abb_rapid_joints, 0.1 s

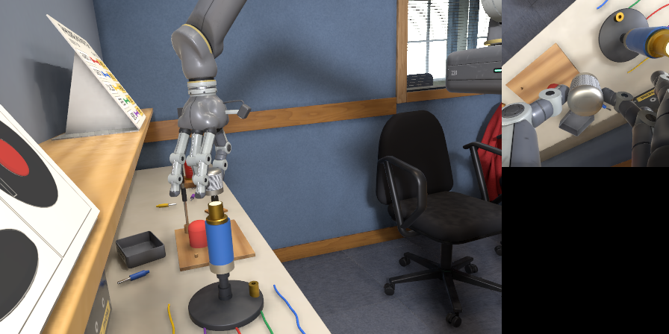R joints -15 55 -36 90 26 56 -116, 656 -109 239, 1 0 -100, 44 90 0, 40, tips 0 -33 175, 30 98 175, 0 30 177, -30 96 176. Torso joints 936. Base. Camera 587 651 430, -2 -97 -23, -100 4 -8
MoveAbsJ [-14.7,55.4,-36.2,90.3,26.1,55.8,-116.5], vmax, fine, tool0;
g_MoveTo 40.2;
Set_thumb [0.0,-33.1,174.8];
Set_index [30.3,97.6,175.0];
Set_middle [0.0,30.4,176.9];
Set_ring [-30.3,96.1,175.6];
Set_torso [936.5];
Set_base [0.0,0.0,0.0];

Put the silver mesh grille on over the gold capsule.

MoveAbsJ [-17.1,48.8,-33.2,93.5,19.0,55.8,-126.8], vmax, fine, tool0;
g_MoveTo 25.3;
Set_thumb [0.0,1.3,161.1];
Set_index [30.3,95.6,175.7];
Set_middle [0.0,-19.8,151.9];
Set_ring [-30.3,95.7,175.8];
